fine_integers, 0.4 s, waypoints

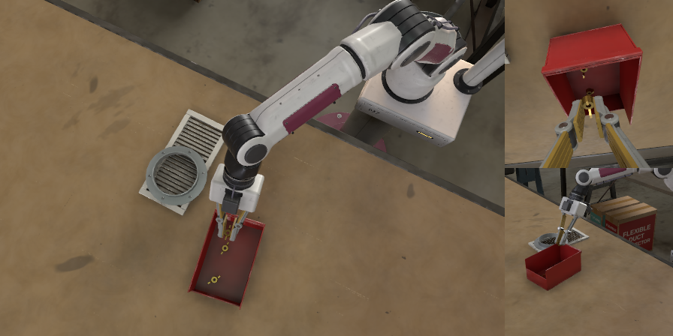R 707 -269 141, 52 9 -85, -19 98 -1, 15. Camera 751 -194 985, -23 -11 -97, -45 89 1
70710,-26876,14077,-2425,25704,617,1496

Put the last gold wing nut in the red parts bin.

75007,-24899,7961,-2640,25659,730,19
